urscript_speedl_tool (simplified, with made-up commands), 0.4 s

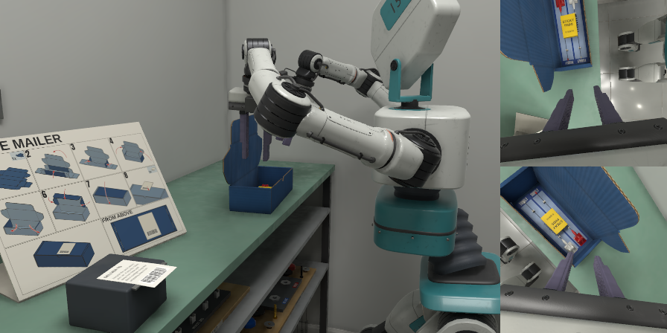R 106 218 1488, -31 95 6, -34 -17 93, 44. L 12 211 1171, -2 98 19, 96 7 -29, 44. Base. Camera 1249, 0 20 98, 100 1 0

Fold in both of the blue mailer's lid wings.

right: speedl(in_tool([-0.005, 0.121, -0.065, 0.26, -0.53, -1.40]), a=5)
right: rq_move(168)
left: speedl(in_tool([-0.005, -0.028, -0.009, -0.02, 0.13, 0.00]), a=5)
left: rq_move(168)
set_base([0.000, 0.000, 0.000])
